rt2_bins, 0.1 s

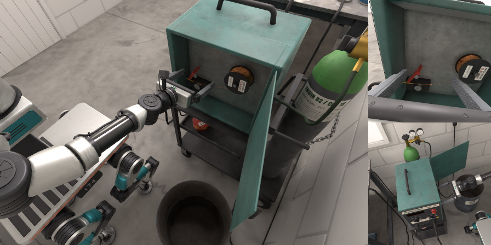R 527 -376 780, 95 0 -32, 0 -100 0, 128. Camera 49 -690 1327, 43 36 -83, 57 -82 -6

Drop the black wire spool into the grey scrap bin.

0 129 112 130 128 125 128 1
